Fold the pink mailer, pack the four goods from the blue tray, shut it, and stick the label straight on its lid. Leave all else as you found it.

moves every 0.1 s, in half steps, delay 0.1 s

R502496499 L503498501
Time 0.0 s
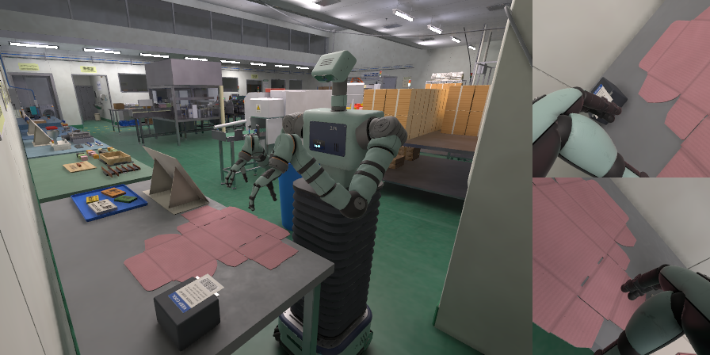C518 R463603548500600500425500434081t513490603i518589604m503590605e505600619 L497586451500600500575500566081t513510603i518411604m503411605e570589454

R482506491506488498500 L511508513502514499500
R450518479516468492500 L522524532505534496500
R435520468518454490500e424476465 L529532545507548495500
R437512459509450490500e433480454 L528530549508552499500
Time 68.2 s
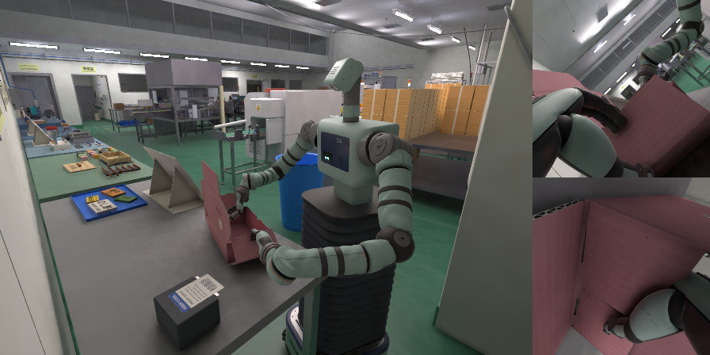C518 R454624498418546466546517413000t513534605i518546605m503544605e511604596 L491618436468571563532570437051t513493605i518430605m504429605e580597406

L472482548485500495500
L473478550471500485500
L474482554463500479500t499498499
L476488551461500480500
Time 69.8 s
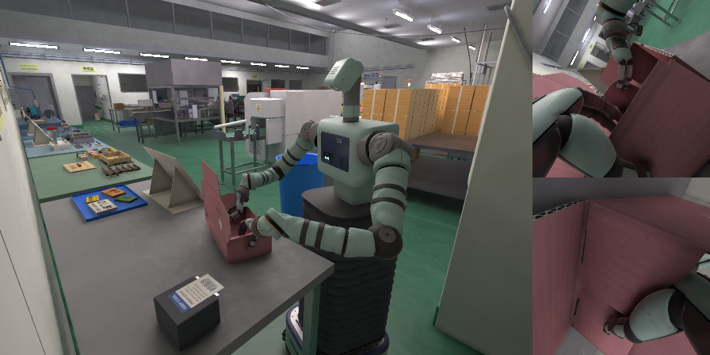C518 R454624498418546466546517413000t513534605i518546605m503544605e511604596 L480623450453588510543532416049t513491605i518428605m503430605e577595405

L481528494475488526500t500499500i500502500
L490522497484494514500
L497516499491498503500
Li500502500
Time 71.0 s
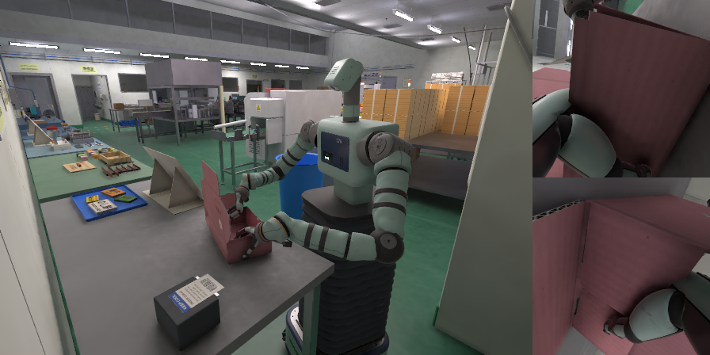C518 R454624498418546466546517413000t513534605i518546605m503544605e511604596 L477628448444583493545523414047t512490604i518429605m504433605e579598408

L503504490495500498500t503464490i499523496m500512497
L505502490493500498500t503465488i499525495m500513496
L505502490496502499500t504464485i499524493m500514496
L505500490498504501500t503465485i500522493m500512497
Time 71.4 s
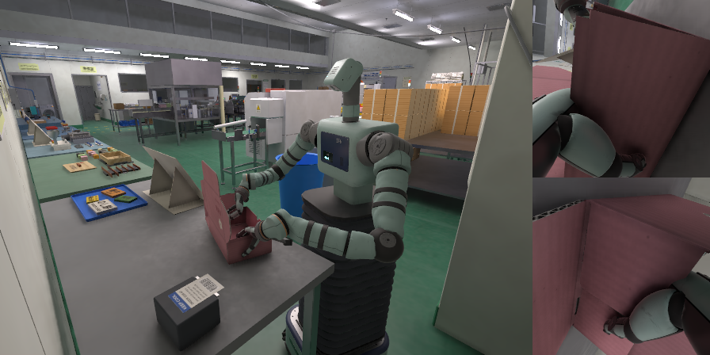C518 R454624498418546466546517413000t513534605i518546605m503544605e511604596 L477628447447584488546517413025t513479604i517440605m503441604e578597407

L507500489498502501500t503465484i500522493m500512497
L506498492499502503500t503465483i500522492m500513496
L506498492t503465483i499522492m501513496
hold
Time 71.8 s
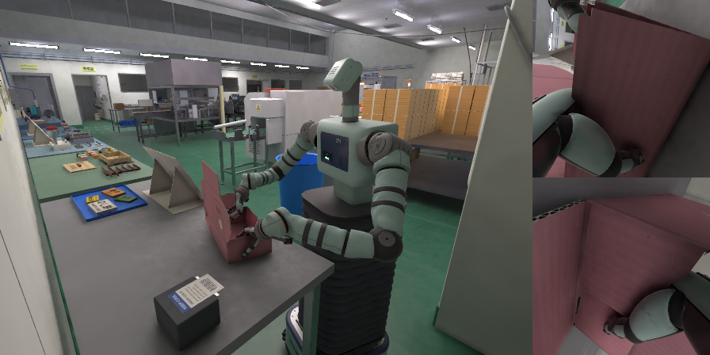C518 R454624498418546466545517413000t513534605i518546605m503544605e511605596 L478628446449585485548513413016t514475604i520446604m504446604e578597407

hold
L504498494504506505500
hold
hold
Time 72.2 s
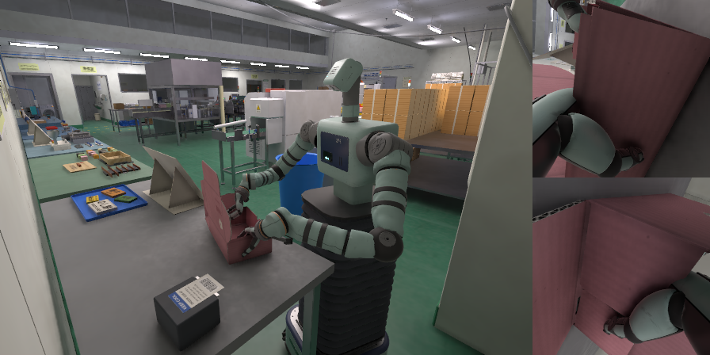C518 R454624498418546466545517413000t513534605i518546605m503544605e511604596 L478628445449585485547513413015t514474604i521447604m505447604e578596406

L502502495499504503500
L503504497494506500500
L503508497491506499500
L501510497491504499500
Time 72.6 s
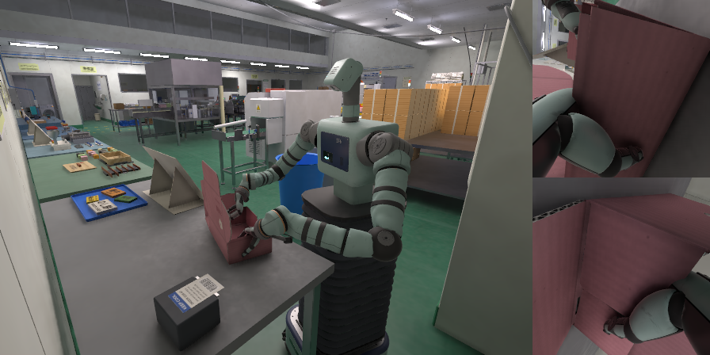C518 R454624498418546466546517413000t513534605i518546605m503544605e511604596 L478629445451585480548507412011t514472603i520449604m505448604e576596406

L502512499490504497500
L500514500491506499500i497515493
L501518502494506502500m499506497
L501522502t503471484
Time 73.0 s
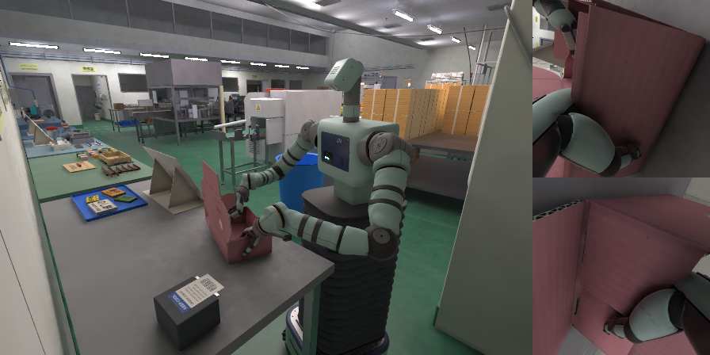C518 R454624498418546466546517413000t513534605i518546605m503544605e511604596 L478629445455586475547499412005t513470603i519453603m504452602e573595406

hold
hold
hold
L498522501t504475487i498507496m500502499
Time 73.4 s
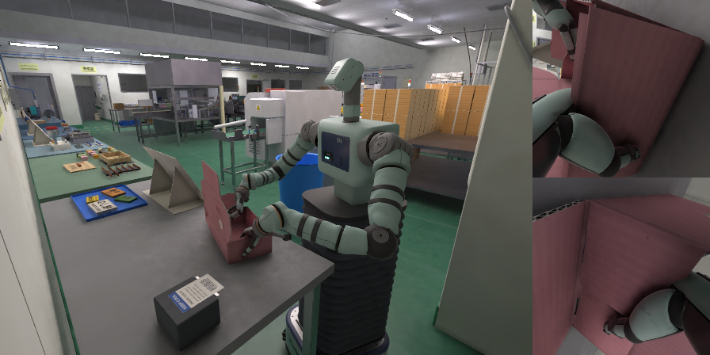C518 R454624498418546466546517413000t513534605i518546605m503544605e511604596 L479630445456586475547498412004t513470603i519454602m503453602e573594406

Lt503478490i498505497m500501500
L498524501t503480491i499504498m501500500
Lt503482492i500503498m500499500
Lt503483493i500503499m500499500
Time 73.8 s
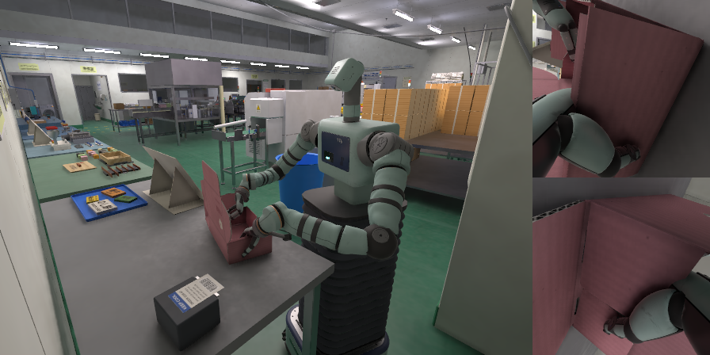C518 R454624498418546466546517413000t513534605i518546605m503544605e511604596 L479630445456586475547498412005t512471603i518454602m504453602e573594407

L498524501i500502499
Lt503484494
Lt503484494m500499500
Li500501499
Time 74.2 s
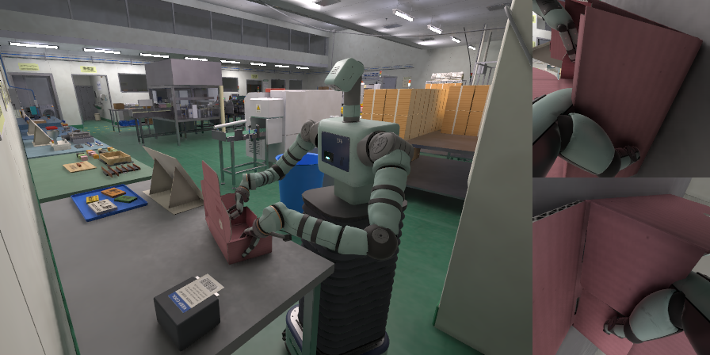C518 R454624498418546466546517413000t513534605i518546605m503544605e511604596 L479630445456586475547498412007t512472603i518454602m503451602e573595407

Lt503484494
hold
Lt503485494
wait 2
L498524501t501492498
Lt500499500i500499500
Lt500501500m500499500
L499524498i500498500m500498500
Lt501501499i500497500m500497500
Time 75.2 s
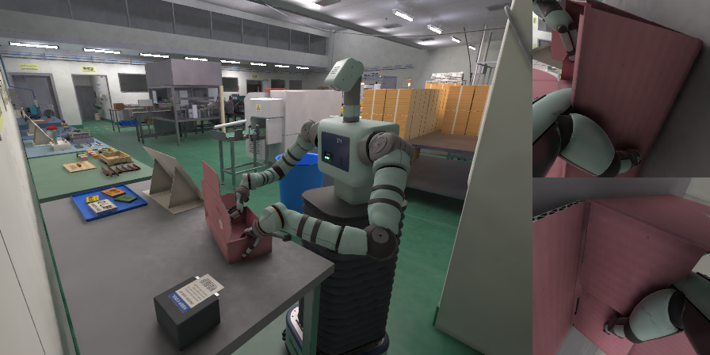C518 R454624498418546466546517413000t513534605i518546605m503544605e511604596 L478630446455586476546499411011t511475603i518452601m503450602e573595407

Lt501501500i500497501m500496501
Lt501508501i500490503m500491502
Lt502509501i500490503m500491502
Lt501508501i500491502m500492502
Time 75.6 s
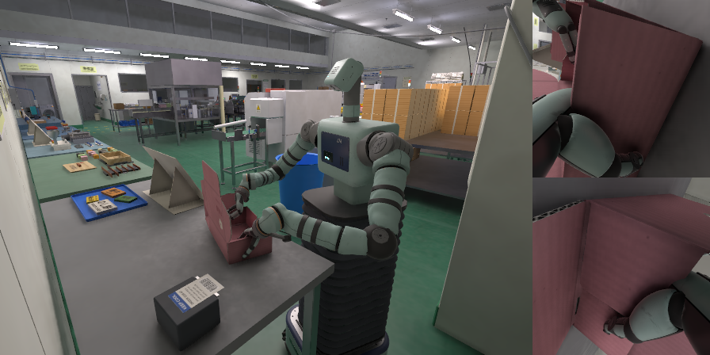C518 R454624498418546466546517413000t513534605i518546605m503544605e511604596 L478631446455586476546499411025t512481604i518444604m503442604e573595407

Lt501503501i500494501
hold
Lm500499500
hold
L501522496
Li500499500
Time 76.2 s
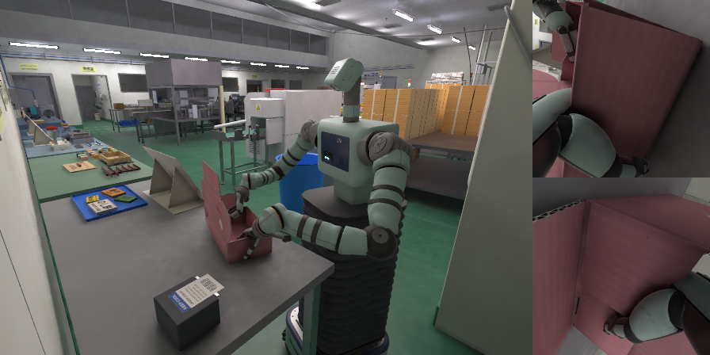C518 R454624498418546466546517413000t513534605i518546605m503544605e511604596 L478631446455586476546500411034t513484605i518438605m503438605e573595407

hold
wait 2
L498524494
hold
L500522494498500505500
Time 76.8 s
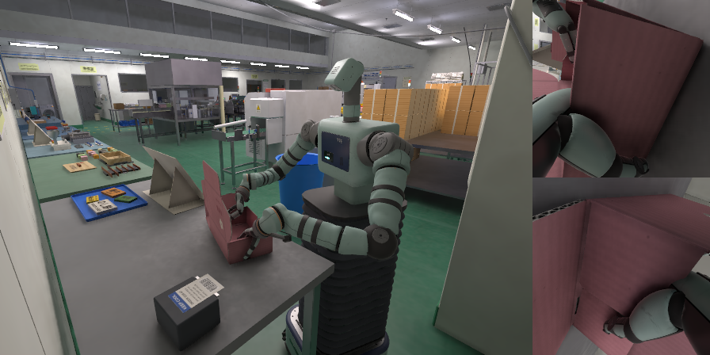C518 R454624498418546466546517413000t513534605i518546605m503544605e511604596 L479631446455586476546500411034t513484605i518437605m503438605e573595407

hold
hold
L498524494
L498526494
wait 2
Rt500507498i499496499m501498499 L499524496
R496508501t499500500i500499500m500499500 L497520499
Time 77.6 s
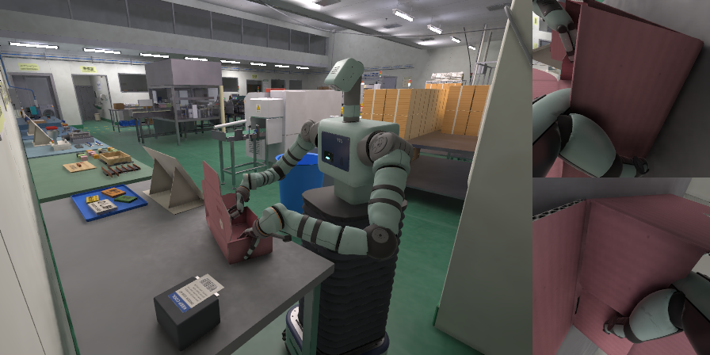C518 R454624498418546466545518413000t513534605i518546605m503544605e511605596 L479631446456586476546499411034t513484605i518437605m503438605e573595407

R499488504499500503500t500499500i500501500m500501500 L498516501
R503466509501500496500t500499500i500502500m499502500 L499514503
R507450513502502489500t500499500i500503500m500503500 L501512502
R508444512505502477500t500498500i500503500m500503500e470472506
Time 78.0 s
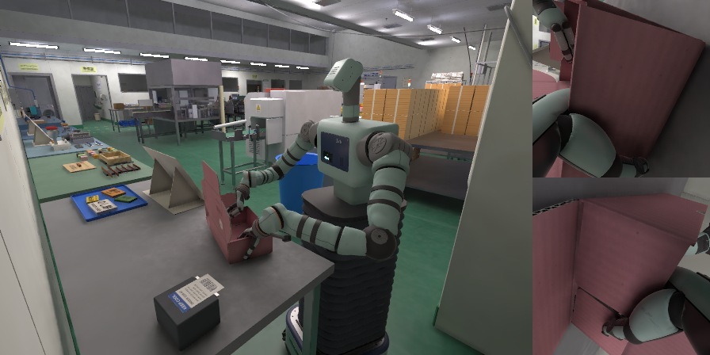C518 R455619500419549468545517413002t513532605i518548605m503546606e509602598 L478631447455586476546500411034t513484605i518437605m503438605e573595407

R505442513506504464500t500492500i500508500m500509500
R501440515508504451500t500487499i500513500m500513500
R499440515508504446500t500483499i500517500m500517500 Lt500500499
R495444521510504445500t500482499i500518500m501516500
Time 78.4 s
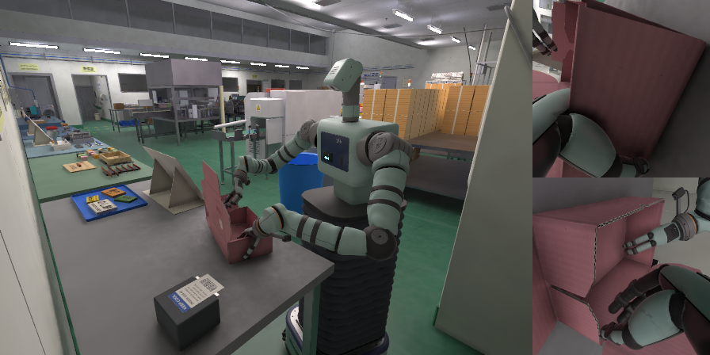C518 R456607503437573473547507412021t513523605i518558605m503556606e497589599 L478631447455586477546500411034t513484605i518437605m503438605e573595407

R480456539514502444500i499511500m501512500
R462470560517500445500t500493500i499504500
R452478574520500448500 Lt499500500
R448484582521500450500
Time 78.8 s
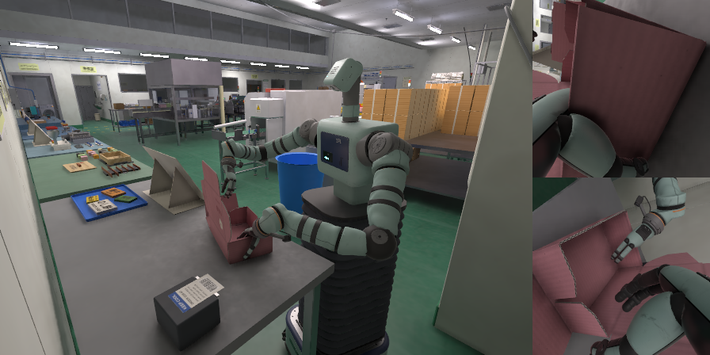C518 R451599516476596485546498411050t513508604i517571606m504570606e488573600 L478631447455586477546500411034t513484604i518437605m503438605e573595407

R448490582515500459500
R452500581507500472500 Lt500499501
R459522581493500498500
R467538573484502521500
